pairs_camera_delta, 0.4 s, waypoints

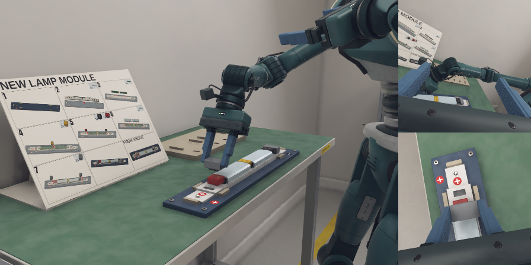R 37 64 918, -27 94 -19, -84 -13 53, 43. L 205 -199 736, -50 -13 86, 79 -48 38, 110. Base. Camera 1197, 0 -97 -23

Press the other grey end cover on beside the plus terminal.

R: position x=+1 y=+5 z=-18 rotation rx=-0.2 ry=+0.0 rz=+0.2 grip=-10 | L: position x=+0 y=+0 z=+0 | base forward=+0 left=+0 turn_left=+0.0
